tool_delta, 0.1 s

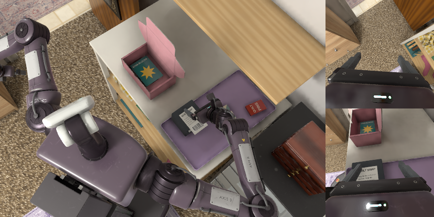R 150 1189 499, -40 68 61, 84 0 54, 110. L -727 1219 677, -6 90 42, 100 7 0, 110. Base. Camera 1312, 0 93 37, 100 0 0

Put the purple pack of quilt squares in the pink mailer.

R472531471498501501500 L500500500 B500500500
